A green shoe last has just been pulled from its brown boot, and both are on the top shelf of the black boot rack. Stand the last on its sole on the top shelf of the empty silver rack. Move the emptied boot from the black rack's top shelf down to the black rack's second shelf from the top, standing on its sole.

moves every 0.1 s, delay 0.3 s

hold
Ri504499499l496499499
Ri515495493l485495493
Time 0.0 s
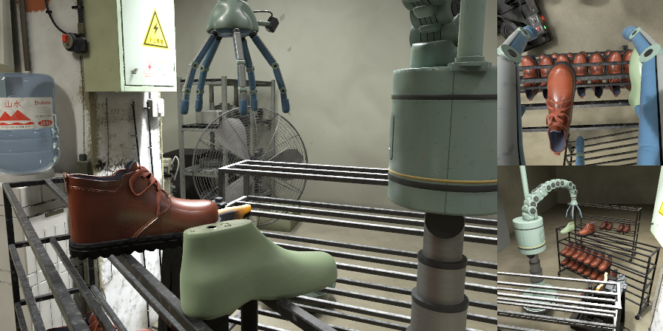C509 R493504462500600500460500409183t500400692i595469692m559581692r441581692l405469692e535406486

Ri527491486l473491486
Ri530490483l470490483
Ri525492483l475492483
Ri515495488l485495488
Ri506498494l494498494
hold
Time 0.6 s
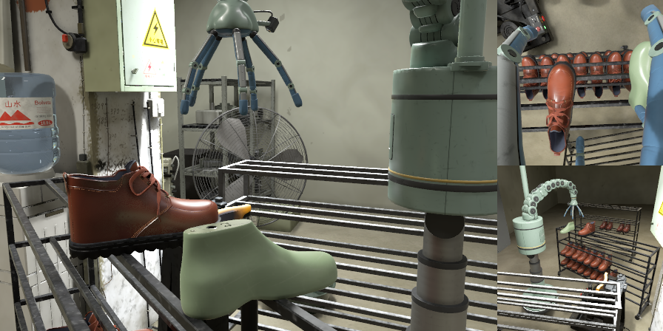C509 R493504462500600500460500409183t500400691i624460678m559581692r441581692l376460678e535406486

hold
R501502496500498501500t500506500m497495500r503495500
R503504491500495503500t500512500m493491500r507491500
R505507483501491505500t500511500m493491500r507491500
R506509476501487507500t500508500m494491500r506491500
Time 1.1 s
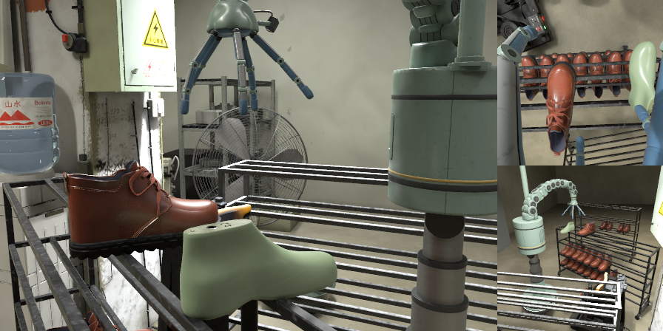C509 R493505462500600500460500409183t500400691i638455666m559581692r441581692l362455666e535406486

R507511472502485508500t500506500m494491500r506491500
R509512473502484508500t500505500m494491500r506491500
R509512472501484509500t500506500m494491500r506491500
R509513471500484509500t500507500m494491500r506491500
R510514471500484508500t500508500m494491500r506491500
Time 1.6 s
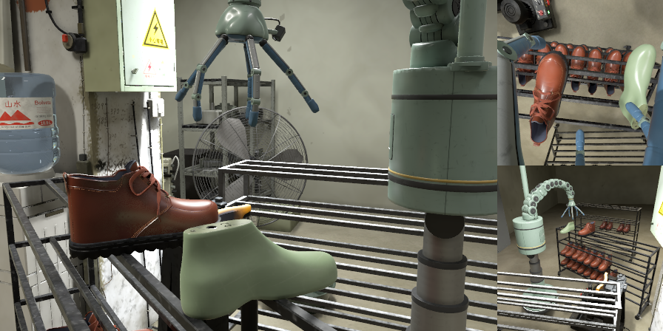C509 R495509453491600501477499403153t500416692i638455666m548566692r452566692l362455666e541406478

R510513470500483507500t500508500m493491500r507491500
R511512470499483507500t500509500m497497500r503496500
R512513470498483507500t500509500m497496500r503496500
R512513470498483507500t500509500
R512513470498483506500t500502500i499500501m497496500r503496500l500500501
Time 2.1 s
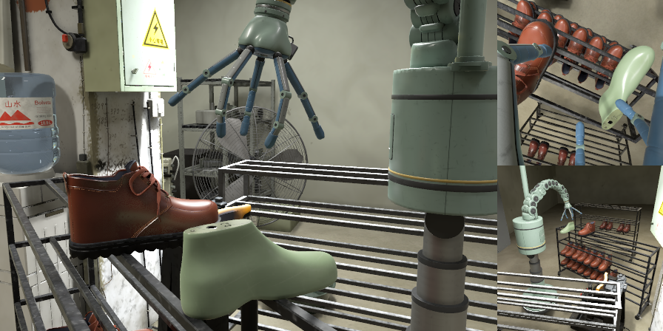C509 R499515437476597498507499400120t500428692i638455665m537551692r463551692l362455666e551410468

R512512469498483505500t500519498i494502505m488483498r512483498l506502505
R513512470498483505500t500502500i501500500m500501500r500501500l501500500
R512513470497483505500t500498500l497499497
R512515472497484505500l497499497
R507517478498488504500l497499497
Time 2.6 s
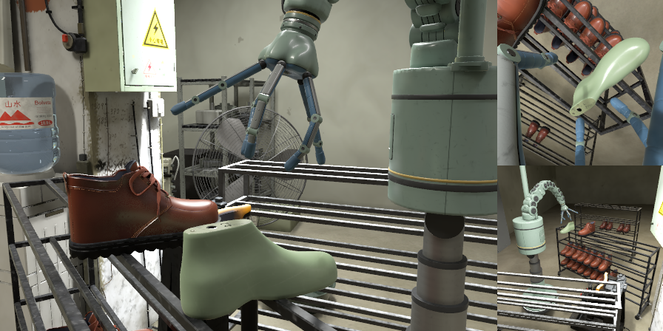C509 R505522420468594486538499407095t500443691i636456667m531542691r470542691l364456667e559415460

R502518488499493502500l495498495
R499514495l490497491
R499507499
Rl496499496
hold
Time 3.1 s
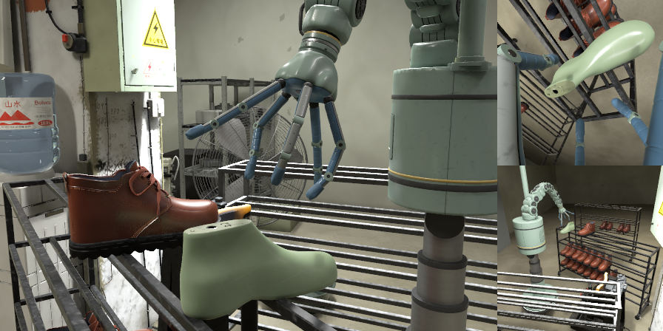C509 R510530407466591476559501419105t500441691i638455665m535548692r466547692l369457672e561423455

hold
R499507499
R497517498
R494529496
R492539494
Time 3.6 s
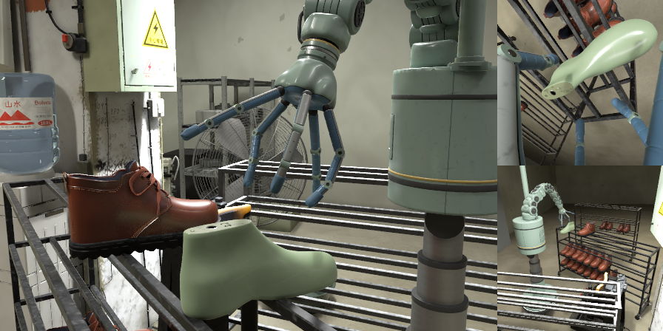C509 R509532407466591475559500419105t500441691i638455665m535548692r466547692l362455665e561424455

R492543494499499500500
R492540494
R493533496
R496527497
R496520496
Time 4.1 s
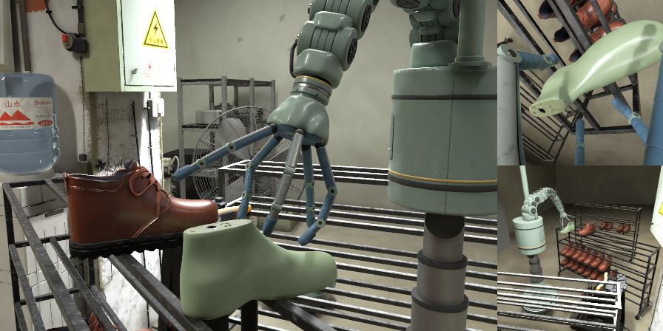C509 R506548404467591476559500420105t500441691i638455665m535548692r465548692l362455665e555439454

R498519498
R498512498
hold
hold
Rt500501500
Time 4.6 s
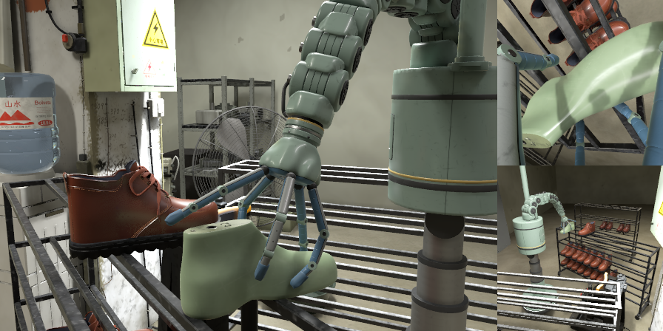C509 R504562403467591475560500420105t500441691i638455665m535548692r465548692l362455665e551454454

Rt500505500m497496500r503496500
hold
Rt500505500m497496500r503496500
Rt500505500m497496500r503496500
Rt500505500m500500499r503496500
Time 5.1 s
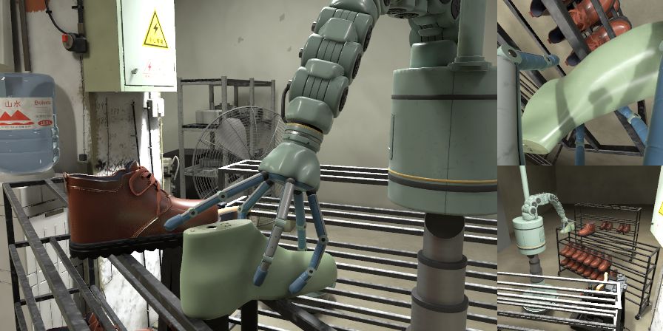C509 R503563402466591475560500420103t500443691i638455665m534547692r466547692l362455665e551455454

Rt500505500r503496500
Rt500505500r503496500
Rt500505500r503496500
Rt500504500m500500501r503496500
Rt500505500r503496500
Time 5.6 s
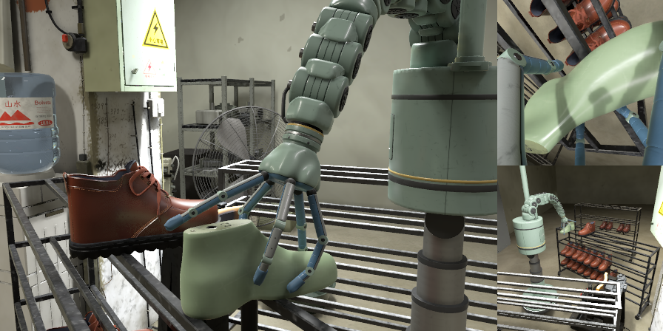C509 R503563402466591475560500420090t500451692i638455665m532544691r471540692l362455665e551455454

Rt500505500r503495500
Rt500505500r503495500
Rt500505500r503495500
Rt500505500r501499500
Rt500505500
